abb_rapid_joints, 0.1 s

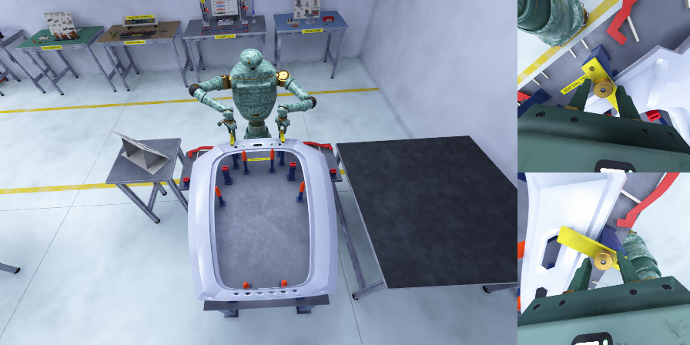R joints 120 41 -122 113 124 -82 139, 438 -199 295, 1 -1 -100, -78 -63 0, 46. L joints 73 44 -64 112 128 -134 -113, 439 203 294, 0 1 -100, 72 69 1, 46. Torso joints 355. Base. Camera 1734 15 1481, -60 -1 -80, 4 100 -4
T_ROB_R: MoveAbsJ [119.8,41.2,-122.1,112.8,123.8,-82.0,139.2], vmax, fine, tool0;
T_ROB_R: g_MoveTo 46.0;
T_ROB_L: MoveAbsJ [73.2,43.6,-63.6,112.5,127.6,-134.2,-112.9], vmax, fine, tool0;
T_ROB_L: g_MoveTo 46.0;
Set_torso [355.4];
Set_base [0.0,0.0,0.0];

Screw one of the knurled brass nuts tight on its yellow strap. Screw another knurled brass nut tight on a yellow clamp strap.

T_ROB_R: MoveAbsJ [115.7,42.6,-116.9,112.5,123.5,-86.8,111.6], vmax, fine, tool0;
T_ROB_L: MoveAbsJ [77.8,45.3,-69.4,112.3,125.8,-127.1,-87.1], vmax, fine, tool0;
